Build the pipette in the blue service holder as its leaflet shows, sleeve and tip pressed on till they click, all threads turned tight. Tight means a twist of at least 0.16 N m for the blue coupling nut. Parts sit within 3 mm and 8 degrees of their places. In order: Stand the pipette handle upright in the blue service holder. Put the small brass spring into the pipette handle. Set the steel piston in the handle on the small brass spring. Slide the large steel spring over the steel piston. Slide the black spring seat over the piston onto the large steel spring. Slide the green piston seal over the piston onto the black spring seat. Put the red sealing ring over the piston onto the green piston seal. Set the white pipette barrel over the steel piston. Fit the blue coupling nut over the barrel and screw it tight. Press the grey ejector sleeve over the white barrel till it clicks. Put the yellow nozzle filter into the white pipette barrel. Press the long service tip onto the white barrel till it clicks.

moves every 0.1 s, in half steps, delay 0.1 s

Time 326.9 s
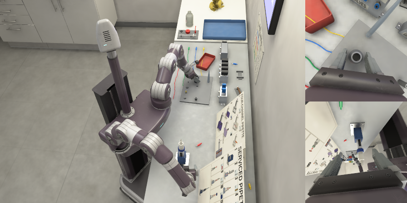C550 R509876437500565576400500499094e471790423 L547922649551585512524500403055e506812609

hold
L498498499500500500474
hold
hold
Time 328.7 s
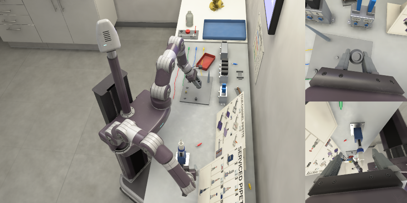C550 R509876437500565576400500499094e471790423 L548901612550586487472501404038e507788597

L497468390498542499500
L498468392498540499500
L495468393497540501500e520466460
L492468393497540501500e520466460
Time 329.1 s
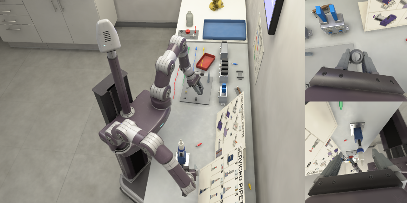C550 R509876437500565576400500499094e471790423 L548895590544586473447501416038e509781588

Re502498501 L489468394498540499500e520466456
L487468395498542499500
L484468395498542499500
L478468396497540501500
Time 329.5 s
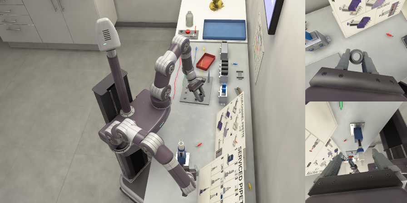C550 R509876437499565576400500499094e471789423 L546889569535586462425501434038e513773579

L474468398497540501500
L469466399500540500500
L466466400498540499500
L462468402497540501500
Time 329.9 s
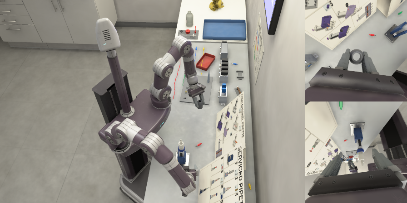C550 R509876437499565576400500499094e471789423 L542882549523586454410501457038e514766566

L458468404497542501500
L454468407498542499500
L452468407498540499500
L449468408497540501500
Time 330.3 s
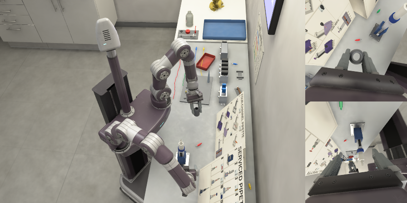C550 R509876437499565576400500499094e471789423 L534876529509586450401501485038e512760553

L449468410497540501500e464480439
L449468410497540501500
L448466412497540501500
L448464412497542501500
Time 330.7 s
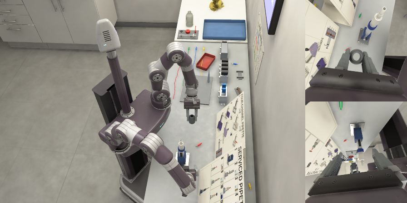C550 R509876437500565576400500499094e471790423 L524870510495586449401501512038e505756541

L448466412499540502500
L450468413499540502500
L452468414497540501500
L454468421497536501500
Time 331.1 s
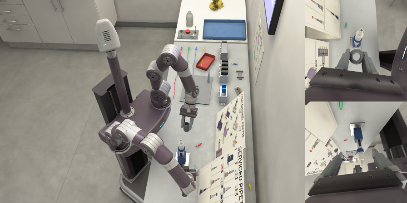C550 R509876437500565576400500499094e471790423 L515864492480586453408501540038e498752532

L458472430496532502500
L466478443496528502500
L474484453497522501500
L480492465499512502500
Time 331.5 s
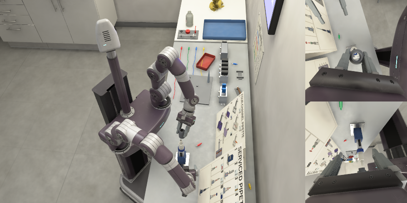C550 R509876437500565576400500499094e471790423 L507859478471586458419501559038e495751527

L485500476
L492504490
L497504498498502499500
L499504502
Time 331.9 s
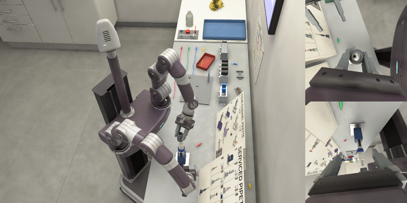C550 R509876437500565576400500499094e471790423 L505859474469585459421501561038e496751523

L497504501500500500500
hold
L499500502
L499500502
hold
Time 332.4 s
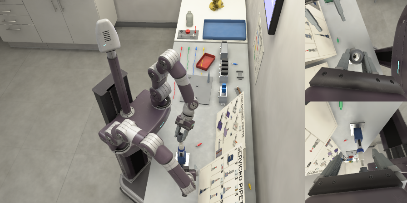C550 R509876437500565576400500499094e471790423 L505860474468585459421501562038e496752523

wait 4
L499500504
hold
hold
hold
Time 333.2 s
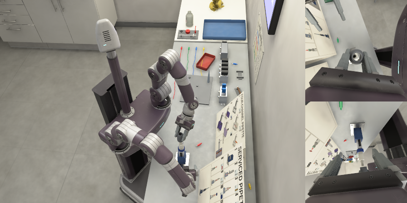C550 R509876437500565576400500499094e471790423 L505860474468585459421501562038e497752523

L500500500
L502502501
L502502501
L501502503
L499506502
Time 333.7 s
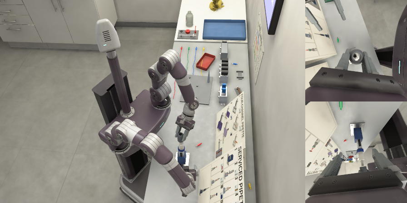C550 R509876437500565576400500499094e471790423 L505861474468585459421501562038e497752522

L499508502
L499512502
L499514502
L497522501
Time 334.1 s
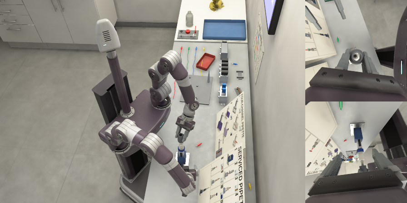C550 R509876437500565576400500499094e471790423 L506863474468585459421501562038e499753521

L497530501
L499530502
L498524503
L498516503
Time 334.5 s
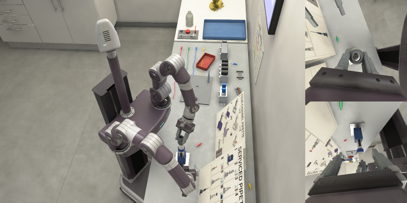C550 R509876437500565576400500500094e471790423 L505869474468585459421501562038e502756518

L499510502
L499512502
L499518502
L499524502
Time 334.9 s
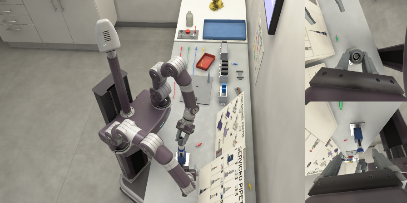C550 R509876437500565576400500499094e471790423 L505872474468585459421501562038e504758516

L500528500
L499526502
L499518502498500499500
L496512502
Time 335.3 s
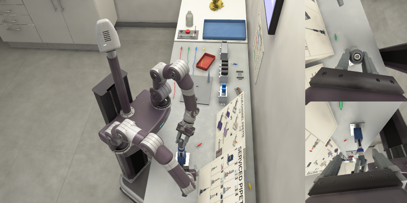C550 R509876437500565576400500499094e471790423 L506878474468585459421500562038e508763513

L497508501
L499510502
L499512502
L499508502
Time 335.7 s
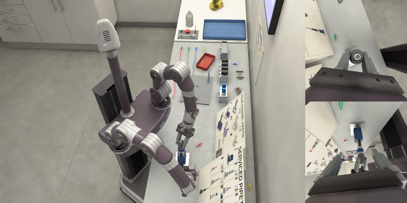C550 R509876437500565576400500499094e471790423 L505880474468585458421501562038e509765512

hold
hold
hold
L499502502
L499504502
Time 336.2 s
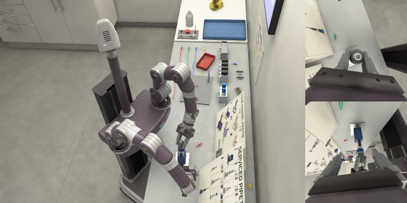C550 R509876437500565576400500499094e471790423 L505881474468585458421501562038e509766512

L497506501
L497506501
L497510501
L497512501
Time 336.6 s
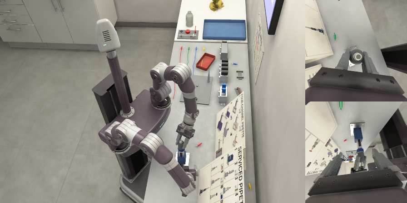C550 R509876437500565576400500499094e471790423 L505882474468585458421501562038e510766511

L497514501
L497516498
hold
L497516501
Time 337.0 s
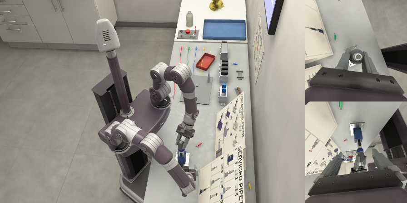C550 R508876437500565576400500499094e471790423 L505882474468585458421501562038e510767511

hold
hold
L497508501
L499500502
L499496502
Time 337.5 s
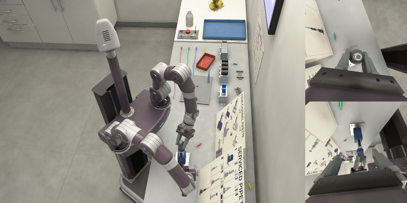C550 R508876437500565576400500499094e471790423 L505882474468585458421501562038e510767511

L499492502
hold
hold
hold
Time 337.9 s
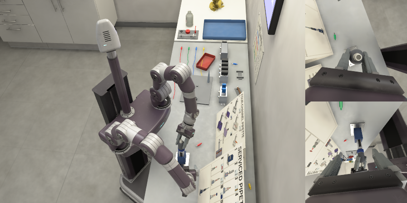C550 R509876437500565576400500499094e471790423 L505882474468585458421501562038e509766512

hold
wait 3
L499500502
L499502502
L499502502
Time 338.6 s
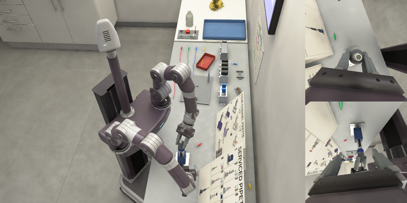C550 R509876437500565576400500499094e471790423 L505882474468585458421501562038e509766512

L499502502
hold
hold
L499498502500500500511
hold
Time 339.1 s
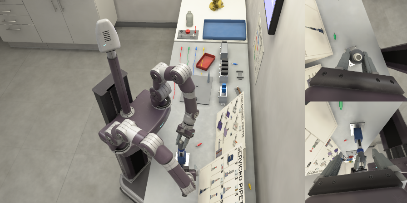C550 R509876437500565576400500499094e471790423 L505882474468585458421501562038e510766511

hold
hold
hold
hold
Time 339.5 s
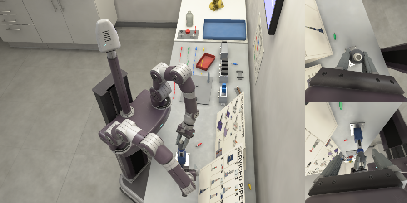C550 R509876437500565576400500499094e471790423 L505882474468585458421501562049e510766511

hold
hold
hold
L516482523
L534468547500498500500
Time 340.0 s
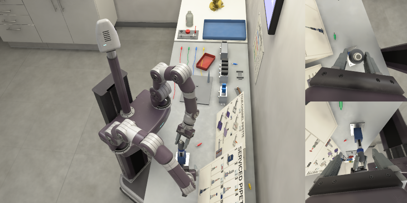C550 R509876437500565576400500499094e471790423 L506882474468585459421501562049e510766511

L540474563500488500500
L538490569501478498500
L533506566501470498500
L528514565503464499473
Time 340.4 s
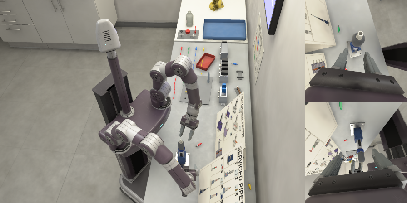C550 R509876437500565576400500499094e471790423 L514878487473585455415501553049e512762521

L528518562503462499500
L528520562503462499500
L527520564503462499500
L527520564503462499500
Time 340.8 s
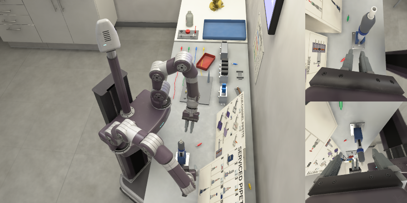C550 R509876437500565576400500499094e471790423 L520882500485585450404501529022e514764531

L527518564503460499500
L528518565503460499500
L527518567503462499500
L526520566503462499500
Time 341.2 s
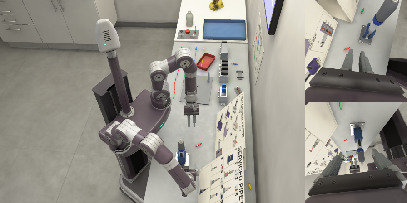C550 R509876437500565576400500499094e471790423 L526885513499586448400500502022e515767541

L527520567503460499500
L525518567503462499500
L522518568503462499500
L518518570503460499500
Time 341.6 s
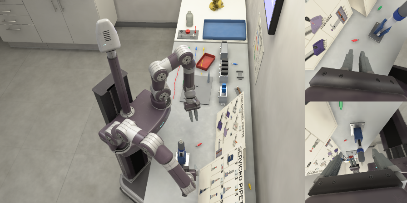C550 R509876437500565576400500499094e471790423 L531890527513586450403500475022e516771551

L515520571503460502500
L515518571503462502500
L512518571503462499500
L511518573503460499500
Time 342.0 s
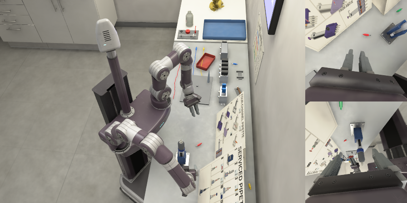C550 R509876437500565576400500499094e471790423 L535894541525587457413500450022e514774561

L507518572502460501500
L504518573502462501500
L501518573502462501500
L498518574503460502500
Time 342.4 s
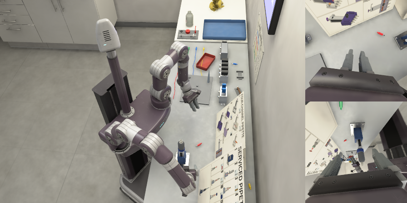C550 R509876437500565576400500499094e471790423 L536898556535587465430500429022e510778569

L496518574503460502500
L492518572502462501500
L491518574502462501500
L490518573502460501500
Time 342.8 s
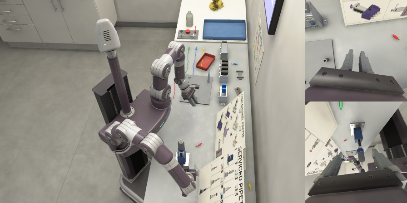C550 R509876437500565576400500499094e471790423 L536902571543587476452499412022e506782576

L487516573502460501500
L484516574502462501500
L484516574503462502500
L485518572503460502500e484518523
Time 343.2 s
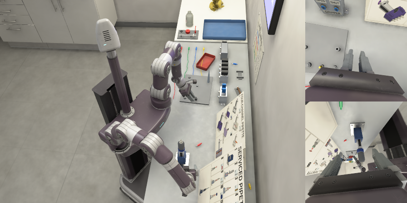C550 R509876437500565576400500499094e471790423 L533905585547588489478499403022e502786582

L484518571502460501500
L482518573502460501500
L481516574501462503500
L482516573501462503500
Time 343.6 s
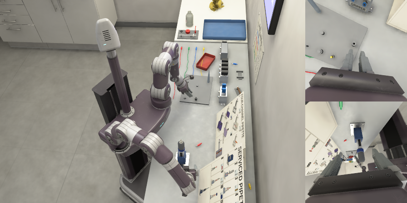C550 R509876437500565576400500499094e471790423 L530910600547588502505500400022e498790587

L484516571502462501500
L483516568502462501500
L482516563502466501500
L486514553502472501500
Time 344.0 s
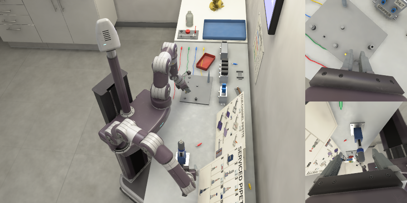C550 R509876437500565576400500499094e471790423 L527913614544589514531500405022e496794591

L490514537500482500500
L493514522
L497510512
L498506503502500501500
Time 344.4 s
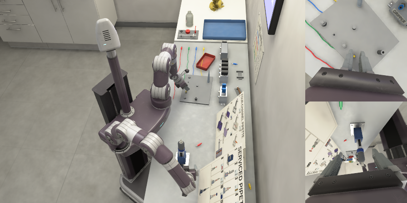C550 R509876437500565576400500499094e471790423 L525917621542589518541499409022e496798594

L498504499
L498502499
L498502499
hold
